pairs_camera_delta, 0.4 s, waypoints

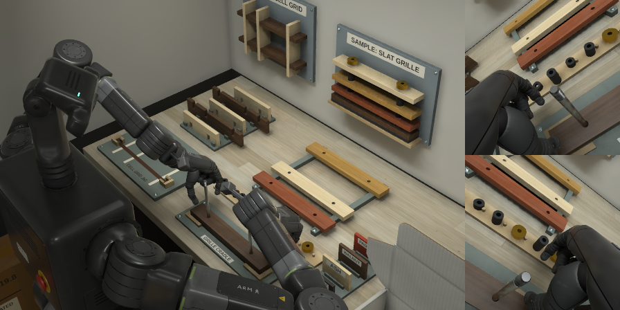R 102 204 1598, -5 74 67, 73 -43 53, 33, tips 15 14 124, 15 79 125, 6 44 74, -10 40 64, -21 39 57. L -68 103 1748, 12 86 50, -84 35 -41, 32, tips 15 -15 124, 15 -79 125, 6 -43 74, -10 -39 64, -21 -39 59. Base. Camera 2040, -6 -79 -61

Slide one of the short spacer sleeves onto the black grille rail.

R: position x=-29 y=-90 z=+116 rotation rx=+10.4 ry=-19.3 rz=+0.5 grip=-1 thumb thumb_x=+0 thumb_y=+0 thumb_z=+0 index index_x=+0 index_y=+0 index_z=+0 middle middle_x=+0 middle_y=+0 middle_z=+0 ring ring_x=+0 ring_y=+0 ring_z=+2 little little_x=+1 little_y=+0 little_z=+2 | L: position x=+59 y=-45 z=+49 rotation rx=-14.0 ry=+19.7 rz=+6.1 grip=+1 thumb thumb_x=+0 thumb_y=+0 thumb_z=+0 index index_x=+0 index_y=+0 index_z=+0 middle middle_x=+0 middle_y=-1 middle_z=-1 ring ring_x=+0 ring_y=-1 ring_z=+1 little little_x=+1 little_y=+0 little_z=+1 | base forward=+0 left=+0 turn_left=+0.0
